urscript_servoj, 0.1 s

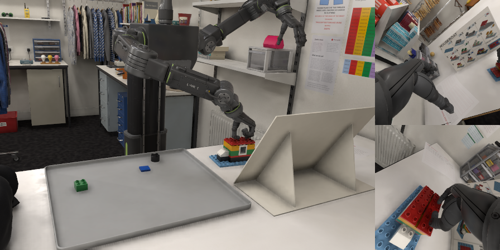R joints 82 20 -103 74 105 -39 -30, 566 18 87, 0 0 -100, 28 96 0, 11, tips 14 23 90, 15 56 91, 5 36 62, -8 34 56, -18 33 50. L joints -17 124 36 108 103 -63 40, 499 300 424, 0 0 -100, -100 0 0, 81, tips 13 10 103, 18 -89 104, 3 -89 105, -11 -90 102, -24 -88 86. Torso joints 891. Base. Camera 1326 -808 471, -76 58 -29, 59 81 5
servoj([1.4382, 0.3566, -1.8016, 1.2928, 1.8406, -0.6736, -0.5152]) # right
rq_move(222) # right
set_thumb([0.014, 0.023, 0.090]) # right
set_index([0.015, 0.056, 0.091]) # right
set_middle([0.005, 0.036, 0.062]) # right
set_ring([-0.008, 0.034, 0.056]) # right
set_little([-0.018, 0.033, 0.050]) # right
servoj([-0.2885, 2.1624, 0.6215, 1.8865, 1.7950, -1.1006, 0.6910]) # left
rq_move(0) # left
set_thumb([0.013, 0.010, 0.103]) # left
set_index([0.018, -0.089, 0.104]) # left
set_middle([0.003, -0.089, 0.105]) # left
set_ring([-0.011, -0.090, 0.102]) # left
set_little([-0.024, -0.088, 0.086]) # left
set_torso([0.891])
set_base([0.000, 0.000, 0.0000])

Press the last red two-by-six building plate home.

servoj([1.4281, 0.3555, -1.8045, 1.2886, 1.8333, -0.6713, -0.5272]) # right
set_index([0.014, 0.056, 0.092]) # right
set_middle([0.005, 0.037, 0.063]) # right
set_ring([-0.009, 0.034, 0.056]) # right
set_little([-0.017, 0.033, 0.050]) # right
set_base([0.000, 0.000, 0.0001])
